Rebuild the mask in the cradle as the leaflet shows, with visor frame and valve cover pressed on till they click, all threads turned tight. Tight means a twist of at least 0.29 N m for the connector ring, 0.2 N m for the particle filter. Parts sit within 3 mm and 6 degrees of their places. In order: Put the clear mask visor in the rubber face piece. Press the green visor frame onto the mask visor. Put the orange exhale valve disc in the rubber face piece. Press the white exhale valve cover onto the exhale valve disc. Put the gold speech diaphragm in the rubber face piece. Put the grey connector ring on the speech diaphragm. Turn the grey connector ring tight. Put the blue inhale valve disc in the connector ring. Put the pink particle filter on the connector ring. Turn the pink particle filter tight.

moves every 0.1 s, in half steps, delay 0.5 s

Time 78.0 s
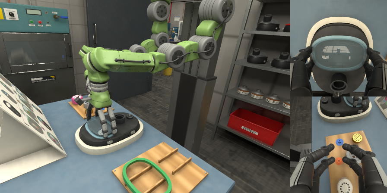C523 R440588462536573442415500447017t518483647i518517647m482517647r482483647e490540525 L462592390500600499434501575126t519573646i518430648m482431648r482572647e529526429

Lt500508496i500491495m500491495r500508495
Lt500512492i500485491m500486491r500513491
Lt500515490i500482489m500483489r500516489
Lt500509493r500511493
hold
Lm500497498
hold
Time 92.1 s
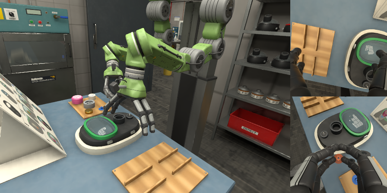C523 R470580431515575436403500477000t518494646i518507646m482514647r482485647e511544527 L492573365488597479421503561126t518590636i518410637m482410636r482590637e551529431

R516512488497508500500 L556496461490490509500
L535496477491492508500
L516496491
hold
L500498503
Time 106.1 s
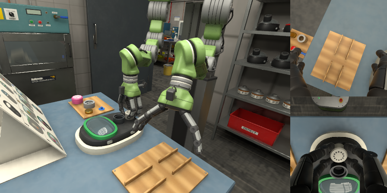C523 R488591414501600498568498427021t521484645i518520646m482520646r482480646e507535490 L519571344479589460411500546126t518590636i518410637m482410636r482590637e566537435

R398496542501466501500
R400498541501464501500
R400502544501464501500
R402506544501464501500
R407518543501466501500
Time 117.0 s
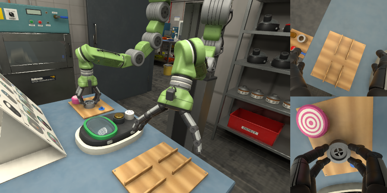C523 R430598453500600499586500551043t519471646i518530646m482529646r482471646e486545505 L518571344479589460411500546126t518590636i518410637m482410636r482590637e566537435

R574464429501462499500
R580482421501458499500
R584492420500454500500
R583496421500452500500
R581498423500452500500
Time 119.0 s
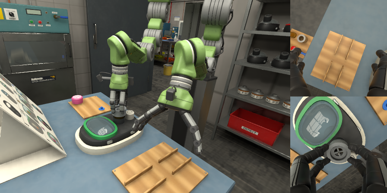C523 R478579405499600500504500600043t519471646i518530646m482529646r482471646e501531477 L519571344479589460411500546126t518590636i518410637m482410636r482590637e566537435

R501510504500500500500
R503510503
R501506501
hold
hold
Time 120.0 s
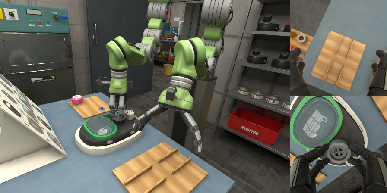C523 R478584405501600500504500600043t519471646i518530646m482529646r482472646e500532478 L519571344479589460411500546126t518590636i518410637m482410636r482590637e566537435

R500502503500618500500i501481495m501482495r501517496
R500502503500618500500i501480494m501482495r501517495
R500502503500618500500i501481495m501482495r501517496
R501502504499618499500i501481495m501482495r501517496
R501500504499618499500i501481495m501482495r501517496
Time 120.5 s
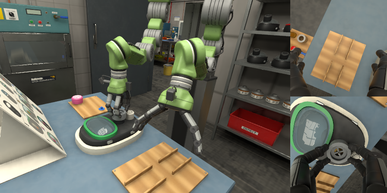C523 R478584405501600499544500590043t519471646i518530646m482529646r482472646e500532478 L519571344479589460411500546126t518590636i518410637m482410636r482590637e566537435

R500502503500618500500i501481495m501482495r501517495
R501502504500620500500
R501500504500618500500
R501500504500618500500
R501500504500616500500
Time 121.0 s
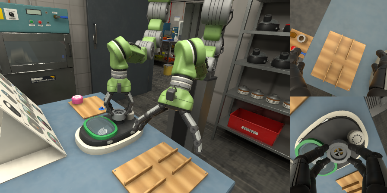C523 R477584405500600498600500506043t518470646i518529646m482529646r482471646e501529479 L519571344479589460411500546126t518590636i518410637m482410636r482590637e566537435

R501500504497618500500
R501500504497618500500
R501500504500618500500
R501500501500618500500i501480495m501482495r501517496
R501500501500616500500i501481495m501482495r501517496
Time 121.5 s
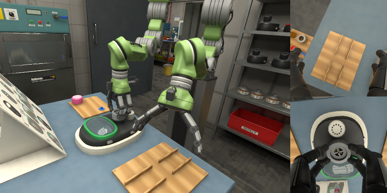C523 R477584405499600499553500415043t518470646i518530646m482529646r482471646e501525479 L519571344479589460411500546126t518590636i518410637m482410636r482590637e566537435

R501500504497616500500i501481495m501482495r501517495
R501500504497616500500
R503500503500618500500
R501500501500618500500
R501500501500618500500
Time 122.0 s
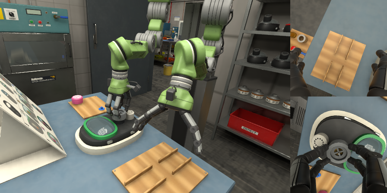C523 R477584405498600501461500408043t518470646i518529646m482529646r482471646e501520479 L519571344479589460411500546126t518590636i518410637m482410636r482590637e566537435

R501498504499616501500
R501498501499616501500
R501500501500610500500
R501498504500570500500
R501498504500528500500
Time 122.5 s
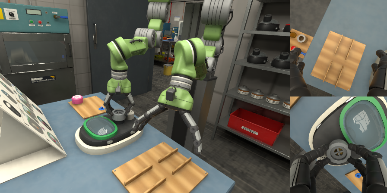C523 R477584405500600502400500499043t518470646i518529646m482529646r482471646e501514478 L519571344479589460411500546126t518590636i518410637m482410636r482590637e566537435

hold
hold
R500498503500502500500t500510498i501485496m501486496r501513497e499508499 Le499498499
R500498503500504500500t500503499i500495499m500495499r500504499e499510499
R501498504500506500500t500499500i500501500m500501500r500499500e500512500 Le499498499
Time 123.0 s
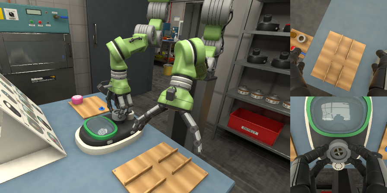C523 R478584405501600501432500573043t518470646i518529646m482529646r482471646e500509477 L519571344479589460411500546126t518590636i518410637m482410636r482590637e566537435

R501500501500506500500t500499500i500501500m500501500r500499500e500510500 Le499496499
R501500501500498500500t500499500i500502500m500502500r500499500e499510499 Le499494499
R501498504500484500500t500498500i500502500m500502500r500498500e500516500 Le499494499
R500496503499446501500t500495500i500505500m500504500r500494500
R500494503499408501500i500505500m500504500
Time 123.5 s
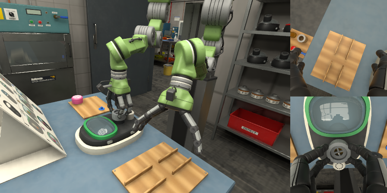C523 R478584405501600501434500575045t518469646i518530646m482530646r482470646e500511477 L519571344479589460411500546126t518590636i518410637m482410636r482590637e566537435

R501494501497390500500i500503500
R500496503497386500500
R500498503500386500500
R500498503500384500500
R500496503500384500500
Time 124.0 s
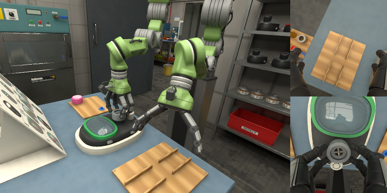C523 R477584405500600501418500557053t518465646i518535646m482534646r482466646e500515478 L519571344479589460411500546126t518590636i518410637m482410636r482590637e566536435

R501498504500386500500
R500498503500386500500
R500500503500384500500
R500498503500384500500
R501498501500386500500
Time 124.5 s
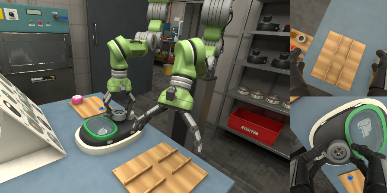C523 R478583405500600500409500458057t518464646i518536646m482536646r482464646e501518479 L519571344479589460411500546126t518590636i518410637m482410636r482590637e566536435

R500498503500384500500
R500498503500386500500
R501500504500384500500
R503498503500384500500
R501498504500384500500
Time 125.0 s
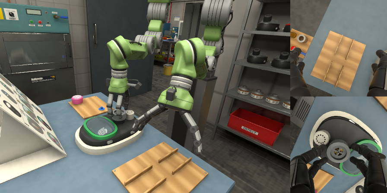C523 R478583405500600500490500401057t518464646i518536646m482536646r482464646e501522479 L519571344479589460411500546126t518590636i518410637m482410636r482590637e566536435

R500498503500386500500
R500498503500386500500
R500498503500386500500
R500500503500386500500
R500502503499386501500
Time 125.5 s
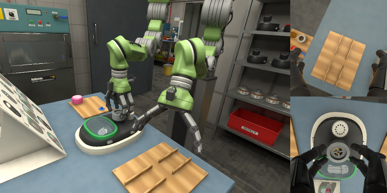C523 R478583405500600500581500441057t518464646i518536646m482536646r482464646e501526479 L519571344479589460411500546126t518590636i518410637m482410636r482590637e566536435

R503502503499386501500
R503502503500392500500
R500500503500430500500
hold
R500500503500496500500
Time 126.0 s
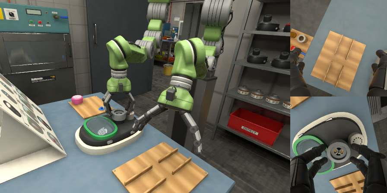C523 R477583405500600500592500540057t518464646i518536646m482536646r482464646e500528478 L519571344479589460411500546126t518590636i518410637m482410636r482590637e566536435

hold
R501498504
R501498504
Rt500502500i500497500m500498500r500503500
R500498503499504501500t500508500i500492500m500492500r500508500
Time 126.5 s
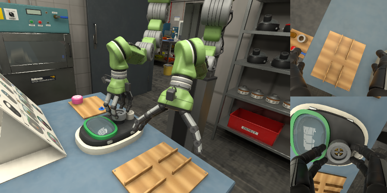C523 R477584405500600500552500586057t518464646i518536646m482536646r482464646e500531478 L519571344479589460411500546126t518590636i518410637m482410636r482590637e566536435

R500498503499508501500t500512500i500488500m500488500r500512500
R500498503500514500500t500508500i500493500m500493500r500507500
R501498501500524500500t500502499i500495499m500495499r500504499
R503500503500556500500t500507497i500487496m500487496r500512496
R501500504500590500500t500512496i500480494m500480494r500518494
R500498503500610500500r500518495
R500498503500614500500t500512497i500482495m500483495
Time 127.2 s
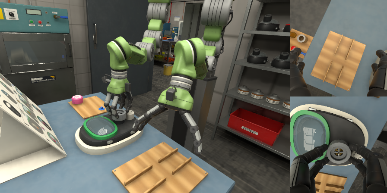C523 R477584405500600500554500584045t518470647i518531647m482531646r482470646e501531478 L519571344479589460411500546126t518590636i518410637m482410636r482590637e566536435

R500496503500614500500
R500496503497612500500
R500498503497612500500
R501496504500614500500
R501498501500614500500e499486496
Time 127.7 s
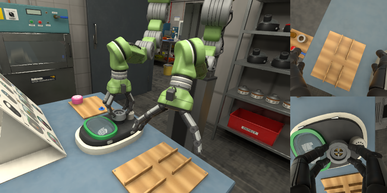C523 R477584405500600500592500540042t519471646i518529646m482529646r482471646e501529478 L519571344479589460411500546126t518590636i518410637m482410636r482590637e566536435

R501498501500614500500
R500496503497612500500
R500498503497612500500
R500498503500614500500
R500496503500614500500
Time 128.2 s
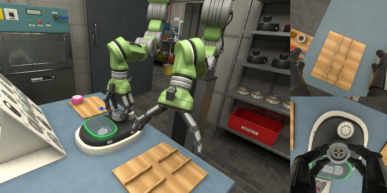C523 R477584405500600500582500442042t519471646i518529646m482529646r482471646e501525479 L519571344479589460411500546126t518590636i518410637m482410636r482590637e566536435

R501498501499612501500e499488499
R501498501497612500500
R501496504497612500500
R500496503500614500500e499498499 Le499498499
R501498501500614500500
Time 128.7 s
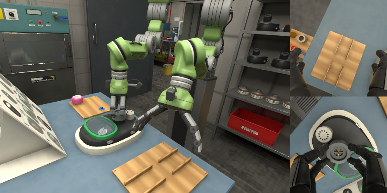C523 R477584405500600500493500400042t519471646i518529646m482528646r482471646e501521479 L519571344479589460411500546126t518590636i518410637m482410636r482590637e566536435

R501496501499612501500e499504499 Le499498499
R500498503499612501500
R500498503499612501500
R500496503500614500500
R500496503500606500500
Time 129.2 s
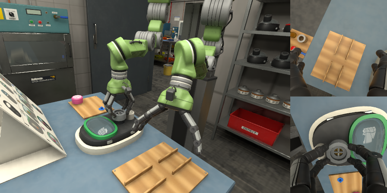C523 R477584405500600500411500453042t519471646i518529646m482528646r482471646e501518479 L519571344479589460411500546126t518590636i518410637m482410636r482590637e566536435

R500498503500568500500
R500498503499526501500
hold
hold
hold
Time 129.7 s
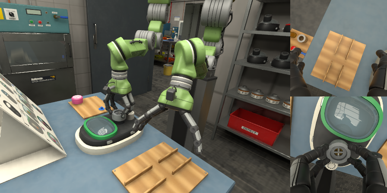C523 R478584405500600500414500551042t519471646i518529646m482528646r482471646e501516478 L519571344479589460411500546126t518590636i518410637m482410636r482590637e566536435

hold
R500496503500504500500t500506499i500491498m500492498r500509498
R500496503500506500500t500499500i500499500m500499500r500501500e499504496
R500498503500506500500i500501500m500501500r500499500e499510496 Le497502497
R500498503500506500500t500499500i500501500m500501500r500499500e500510497 Le499498499
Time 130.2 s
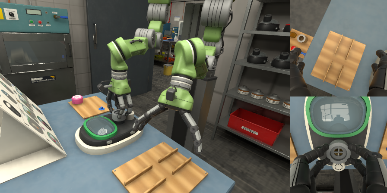C523 R477584405500600499433500574042t519471646i518529646m482528646r482471646e501514479 L519571344479589460411500546126t518590636i518410637m482410636r482590637e566536435

R500498503500500500500t500498500i500502500m500502500r500498500
R501498504500484500500t500497500i500502500m500502500r500498500
R501496504500446500500t500496500i500505500m500505500r500495500
R503496503500408500500
R501496501501388501500
R500496503500384500500
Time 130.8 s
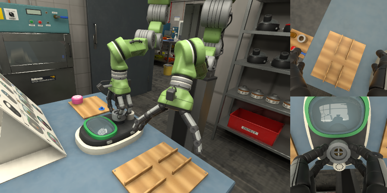C523 R477584405500600500436500577046t519469646i518531646m482531646r482469646e501516479 L519571344479589460411500546126t518590636i518410637m482410636r482590637e566536435

R500496503500384500500t499499500
R500498503500384500500m500501501
R501498504500386500500
R501498504500386500500
R500500503500384500500
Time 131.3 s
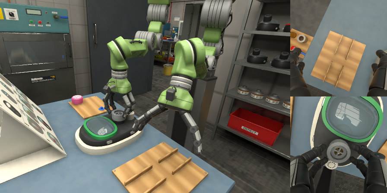C523 R478584405500600500405500531055t519465646i518535646m482535646r482464646e501518479 L519571344479589460411500546126t518590636i518410637m482410636r482590637e566536435

R500498503500384500500
R500498503500384500500
R500498503500384500500
R500498503500384500500
R501498504501386501500
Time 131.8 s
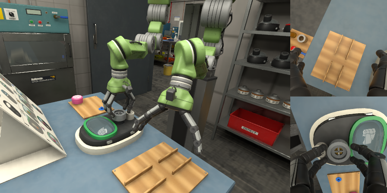C523 R478583405500600500426500433056t518464646i518536646m482537647r482464646e501521479 L519571344479589460411500546126t518590636i518410637m482410636r482590637e566536435

R503500503501386501500
R501500501500384500500
R500500503500384500500
R500498503500384500500
R500498503500384500500
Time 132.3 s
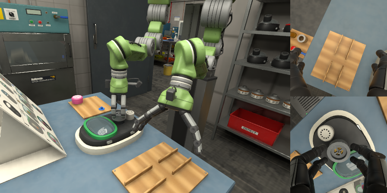C523 R477583405500600500521500402056t518464646i518536646m482537647r482464646e501525479 L519571344479589460411500546126t518590636i518410637m482410636r482590637e566536435

R500498503500384500500
R501500504500384500500
R503500503500384500500
R500500503501384501500
R500502503500392500500
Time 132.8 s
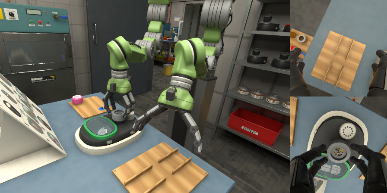C523 R477584405500600500591500459056t518464646i518536646m482537647r482464646e501528478 L519571344479589460411500546126t518590636i518410637m482410636r482590637e566536435

R500502503500432500500
R501500504499474501500
hold
hold
hold
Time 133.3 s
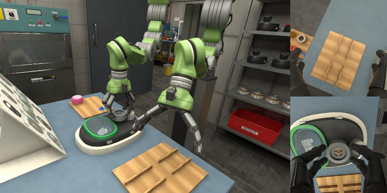C523 R477584405500600500574500567056t518464646i518536646m482537647r482464646e500531478 L519571344479589460411500546126t518590636i518410637m482410636r482590637e566536435

hold
R500498503500504500500t500505501i500495501m500494500r500505501
R500498503500508500500t500511501i500489501m500489500r500511501
R500498503500514500500t500512500i500488500m500488500r500512500
R500498503500524500500t500502499i500496499m500496499r500504499
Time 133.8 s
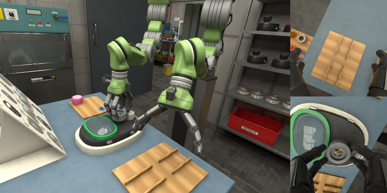C523 R478584405500600500550501586056t518464646i518536646m482537647r482464646e501533478 L519571344479589460411500546126t518590636i518410637m482410636r482590637e566536435

R501500504500556500500t500506498i500490497m500490497r500509497
R501500504499590499500t500512496i500482494m500482494r500517495
R500498503499608499500t500514496i500480494m500480494r500520494
R500498503500614500500
R500498503500614500500
R500498503500614500500
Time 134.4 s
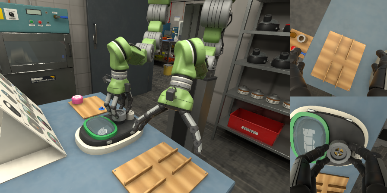C523 R477584405500600500559500581044t518470647i518530647m482531647r482470647e501532478 L519571344479589460411500546126t518590636i518410637m482410636r482590637e566536435

R500498503500612500500
R500498503500612500500
R500498503499612501500e500492500
R500498503499614501500
R500498503499614499500
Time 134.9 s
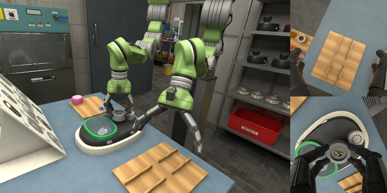C523 R478584405500600500599500511042t518471646i518529646m482529646r482471646e501529478 L519571344479589460411500546126t518590636i518410637m482410636r482590637e566536435

R500498503499614499500
R500498503500614500500
R501498504500612500500
R501498504499612501500
R501498504499612501500e500488500
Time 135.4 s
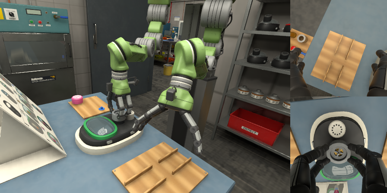C523 R478585405500600500554500416042t518471646i518529646m482529646r482471646e501525478 L519571344479589460411500546126t518590636i518410637m482410636r482590637e566536435

R501498504500612500500
R500498503500612500500e497500497 Le499498499
R501498504500614500500
R501496504499614501500
R500498503499612501500
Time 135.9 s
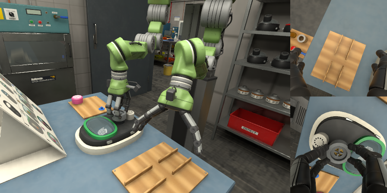C523 R478585405500600500456500410042t518471646i518529646m482529646r482471646e501520479 L519571344479589460411500546126t518590636i518410637m482410636r482590637e566536435

R500498503499612501500
R500496503500614500500
R500498503500606500500
R500498503500568500500
Re503538503
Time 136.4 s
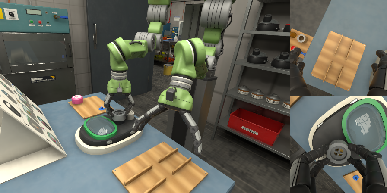C523 R478585405500600500402500481042t518471646i518529646m482529646r482471646e501518479 L519571344479589460411500546126t518590636i518410637m482410636r482590637e566536435

Re503542503
Re503542503
Re503542503
Re503542503
R501496504
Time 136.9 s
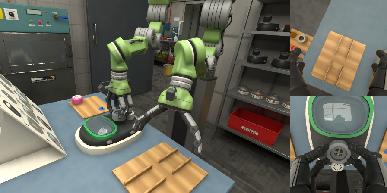C523 R477585405500600500430500572042t518471646i518529646m482529646r482471646e500513478 L519571344479589460411500546126t518590636i518410637m482410636r482590637e566536435

hold
Re501542504
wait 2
R500496503499504501500t500506499i500490498m500490498r500509498
R500496503499506501500t500501500i500499500m500499500r500501500
R500496503500508500500t500499500i500501500m500501500r500499500
Rt500499500i500501500m500501500r500499500
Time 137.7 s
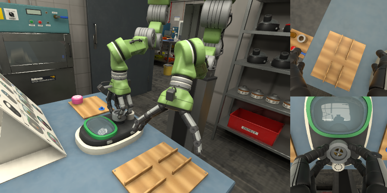C523 R478585405500600500431500573042t518471646i518529646m482529646r482471646e501513478 L519571344479589460411500546126t518590636i518410637m482410636r482590637e566536435

R500498503500498500500t500498500i500502500m500502500r500498500
R500496503500484500500t500498500i500502500m500502500r500498500
R501496504500446500500t500495500i500506500m500506500r500495500
R501496504500408500500i500505500m500505500
R501496504500388500500m500503500
R500496503500384500500
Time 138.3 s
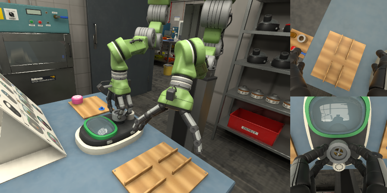C523 R477585405500600500435500576046t518469647i518531647m482531647r482469646e501513478 L519571344479589460411500546126t518590636i518410637m482410636r482590637e566536435

R501498504500384500500
R501498504500384500500
R500498503500384500500
R500498503500384500500
R500498503500384500500
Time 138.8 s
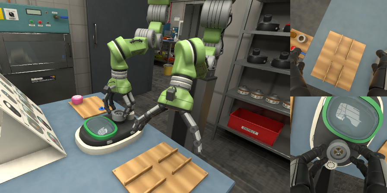C523 R477584405500600500404500528056t518464647i518536647m482536647r482464646e501515479 L519571344479589460411500546126t518590636i518410637m482410636r482590637e566536435

R501500501500384500500
R501498501500384500500
R500498503500384500500
R501498504501384501500
R500498503500384500500
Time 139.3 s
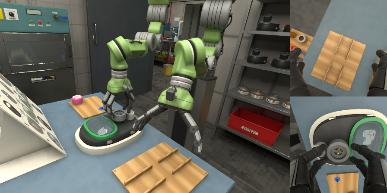C523 R477583405500600500428500431057t518464647i518536647m482536647r482464646e501519479 L519571344479589460411500546126t518590636i518410637m482410636r482590637e566536435

R500498503500384500500
R500498503500384500500
R501500504501384501500
R503500503500384500500
R500498503500384500500
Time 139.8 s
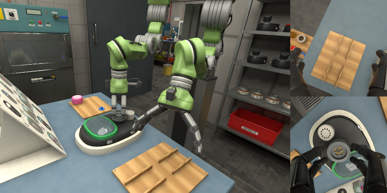C523 R477584405500600500524500403057t518464647i518536647m482536647r482464646e501523479 L519571344479589460411500546126t518590636i518410637m482410636r482590637e566536435

R500498503500384500500
R500500503500384500500
R500500503500384500500
R500500503500384500500
R503502503500392500500
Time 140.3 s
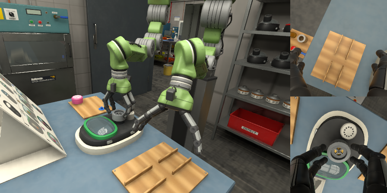C523 R477584405500600500593500463057t518464647i518536647m482536647r482464646e501527479 L519571344479589460411500546126t518590636i518410637m482410636r482590637e566536435

R503502503499430501500
Re499536493
R500500503500496500500
R500498503
hold
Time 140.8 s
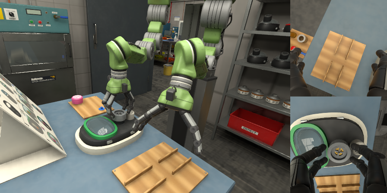C523 R477584405500600500578500562057t518464647i518536647m482536647r482464646e500530478 L519571344479589460411500546126t518590636i518410637m482410636r482590637e566536435

Rt500503500i500497500m500497500r500503500
R501498504500504500500t500508500i500492500m500492500r500508500
R501498504500508500500t500512500i500488500m500488500r500512500
R500500503500514500500t500502500i500498500m500498500r500502500
R500500503499524501500t500504498i500493498m500493498r500506498
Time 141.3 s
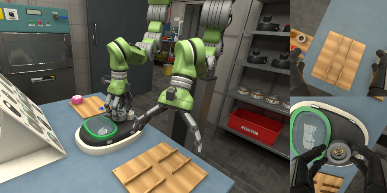C523 R478584405500600500546500589057t518464647i518536647m482536647r482464646e500531478 L519571344479589460411500546126t518590636i518410637m482410636r482590637e566536435

R500500503499558501500t500509497i500485496m500485496r500514496
R500498503500594500500t500514496i500479494m500479494r500520495
R500498503500614500500i500481495r500519495
R500498503500618500500m500481495
R500498503499618501500
